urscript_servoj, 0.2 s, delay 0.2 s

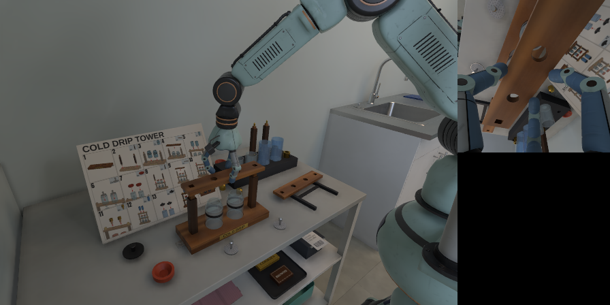R joints -39 36 93 -11 43 46, 444 337 200, 10 -1 -99, 99 -1 10, 59, tips 0 -48 147, 26 17 146, -29 18 145. Torso joints 308. Base. Camera -106 705 568, 74 -52 -42, -57 -82 3
servoj([-0.6747, 0.6294, 1.6193, -0.1880, 0.7568, 0.8109])
rq_move(149)
set_thumb([0.000, -0.048, 0.147])
set_index([0.026, 0.017, 0.146])
set_middle([-0.029, 0.018, 0.145])
set_torso([0.308])
set_base([0.000, 0.000, 0.0000])

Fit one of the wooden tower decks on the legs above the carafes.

servoj([-0.6739, 0.6463, 1.6242, -0.1923, 0.7351, 0.8163])
rq_move(176)
set_thumb([0.000, -0.030, 0.143])
set_index([0.025, 0.004, 0.143])
set_middle([-0.028, 0.007, 0.143])
